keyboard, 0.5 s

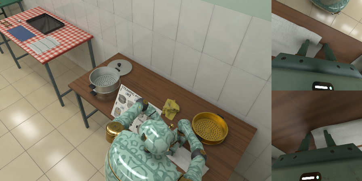R 305 1448 825, -12 98 -15, 68 -3 -73, 46. L 229 1449 753, 3 100 -3, -85 4 53, 50. Base. Camera 1462, -1 72 69, 100 1 0

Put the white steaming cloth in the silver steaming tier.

R> d4 r1 s5 x19 L> d6 s4 x22 B 0 0 0.1
